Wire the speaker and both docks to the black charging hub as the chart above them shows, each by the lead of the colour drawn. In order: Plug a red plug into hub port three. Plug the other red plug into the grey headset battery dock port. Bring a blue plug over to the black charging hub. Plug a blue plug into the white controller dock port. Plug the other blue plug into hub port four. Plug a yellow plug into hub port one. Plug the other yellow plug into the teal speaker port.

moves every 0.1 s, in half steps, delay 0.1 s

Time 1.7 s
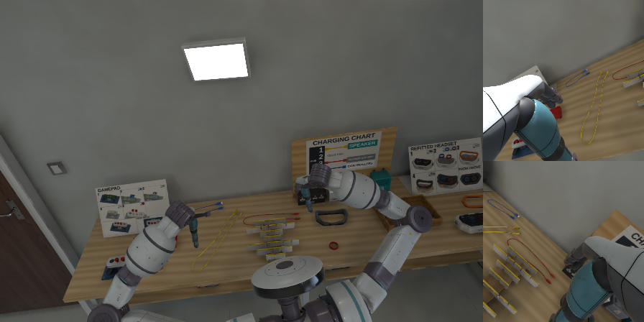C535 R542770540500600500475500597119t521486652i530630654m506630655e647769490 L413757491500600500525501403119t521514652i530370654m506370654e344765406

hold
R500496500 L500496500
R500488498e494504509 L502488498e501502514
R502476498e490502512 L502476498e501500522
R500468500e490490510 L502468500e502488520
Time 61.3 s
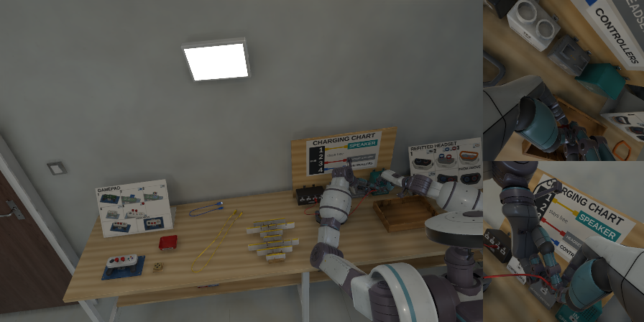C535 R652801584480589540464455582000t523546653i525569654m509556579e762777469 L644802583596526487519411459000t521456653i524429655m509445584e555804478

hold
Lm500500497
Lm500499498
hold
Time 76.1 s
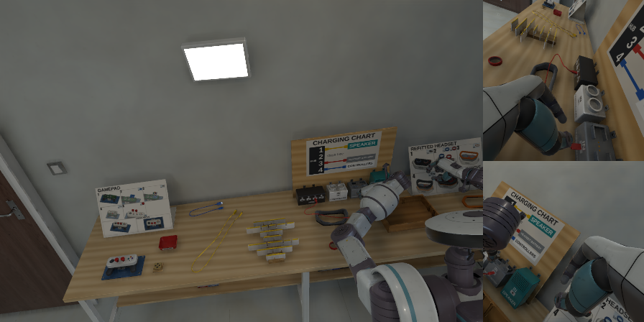C535 R711779573480581555465442573008t521538653i524578655m509554592e795754430 L632815595502569572592470527008t521462653i523422655m509446593e580790489

L452462484496534482500e390514480
L451466482496536482500e395512477
L452466484496536482500e399510474
L452464484496536480500e406506473
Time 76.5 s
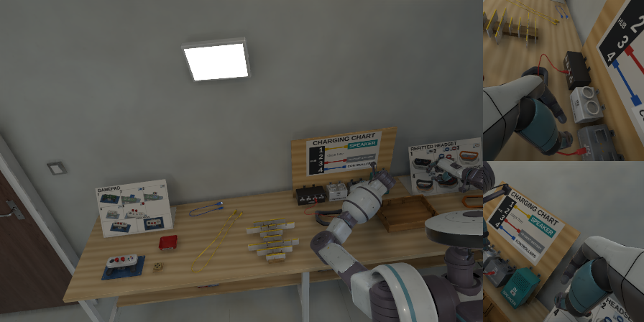C535 R711778573480581555465442573008t521538653i524578655m509554592e795754430 L623808591528569567591459504008t521462653i523422655m509446593e557794485

L452464484496536480500e412504470
L452462484496536482500e416500469
L452464484496534482500e422500468
L452466486496534480500e427500466
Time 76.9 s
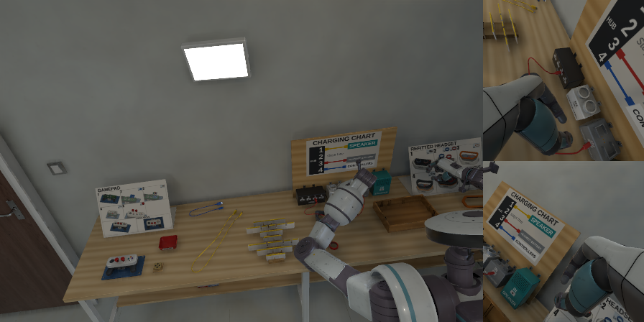C535 R711778573480581555465442573008t521538653i524578655m509554592e795754430 L614800586552565555583448483008t521462653i523422655m509446593e538795478

L452464488496536480500e432496467
L452462486496536480500e436494469
L452464486498536480500e445494471
L454464487498536480500e451492473
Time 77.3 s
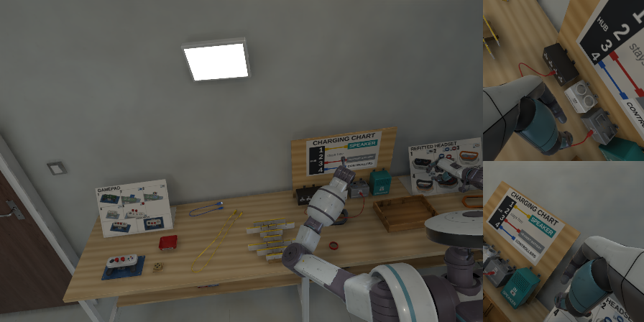C535 R711778573480581555465442573008t521538653i524578655m509554592e795754430 L606792582573558537569437465008t521462653i523422655m509446593e524794472

L454466487496536482500
L454466487496536482500
L454466487496534480500
L457466489498534480500
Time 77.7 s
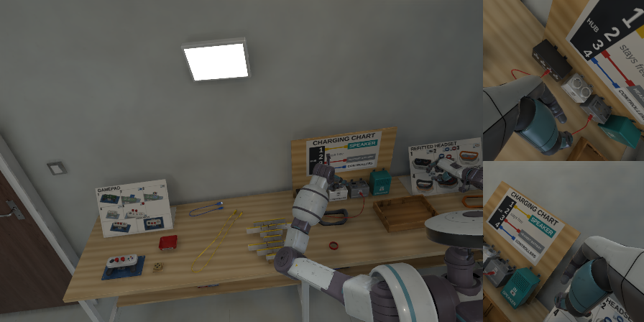C535 R711778573480581555465442573008t521538653i524578655m509554592e795754430 L597785578586549515549428451008t521462653i523422655m509446593e515792467

L463472491499528484500
L474480495498520490500
L487488497499510494500
hold
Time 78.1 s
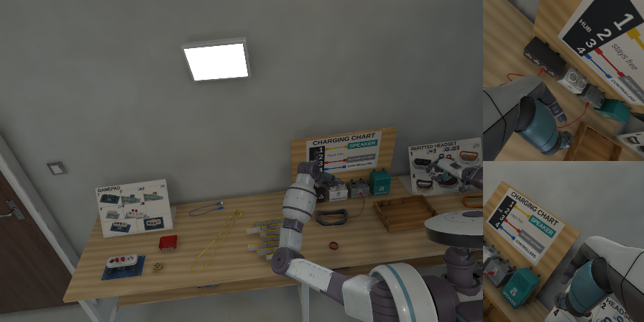C535 R710778573480581555465442573008t521538653i524578655m509554592e795754430 L591779575592540498532423444008t521462653i523422655m509446593e512791465

hold
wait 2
R498500500498500502500
R494500499497500507500
R489498498496500511500
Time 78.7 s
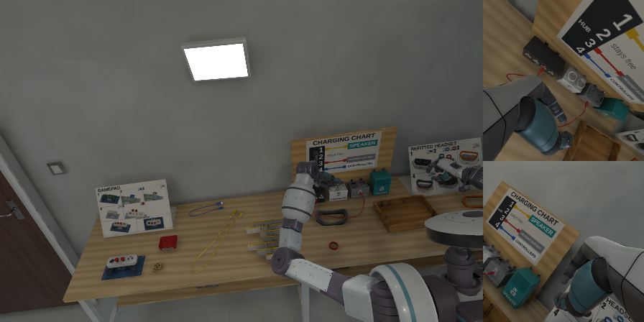C535 R710778573479581555465442573008t521538653i524578655m509554592e795754430 L590779575592539498532423444008t521462653i523422655m509446593e512791465

R485496495493502516500
R482496494492502520500
R478494494489502525500
R474492495488502529500e499498504
